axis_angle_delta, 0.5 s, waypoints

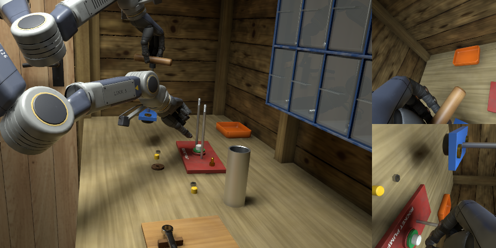R 598 96 83, 72 -4 -70, 2 100 -3, 0, tips 14 40 124, 18 51 126, 6 44 68, -10 42 60, -21 41 54. L 498 236 283, 0 0 -100, -71 -71 0, 18, tips 15 -25 124, 21 -64 124, 2 -54 126, -13 -54 122, -28 -57 109. Base. Camera 429 -817 377, 17 95 -27, 99 -16 5

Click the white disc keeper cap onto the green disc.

right position: 0.0 0.0 0.0; thumb: 0.1 0.3 -0.1; index: 0.0 -0.3 -0.1; middle: 0.0 0.0 0.0; ring: 0.0 0.0 0.0; little: 0.0 0.0 0.0
left position: 0.0 0.0 0.1; gripper: 0.4; thumb: -0.1 -1.2 -0.3; index: 0.0 0.2 -0.1; middle: 0.2 1.1 -0.6; ring: 0.0 0.0 0.0; little: 0.0 0.0 0.0
